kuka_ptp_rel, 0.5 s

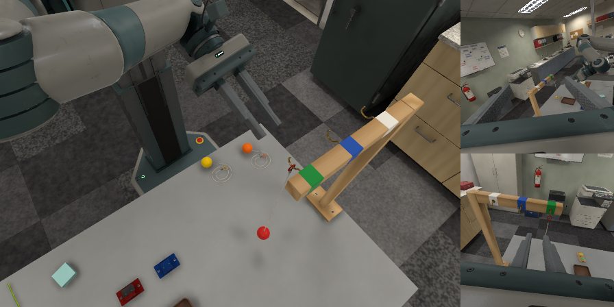R joints 112 13 -104 137 -138 103 124, 573 2 1308, 90 5 -42, 4 -100 -4, 26. L joints 30 59 45 115 -60 86 -14, 423 439 1534, 62 -79 -7, -79 -60 -13, 128. Torso joints 873. Camera 763 -239 1729, -39 31 -87, 62 78 0

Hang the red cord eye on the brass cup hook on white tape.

R: PTP_REL {A1 4.39, A2 -9.22, A3 -19.12, A4 -2.80, A5 -10.37, A6 6.75, A7 15.42}
L: PTP_REL {A1 -0.08, A2 -0.11, A3 0.09, A4 0.15, A5 -0.04, A6 0.02, A7 0.04}
SET_torso({t1 0.9})
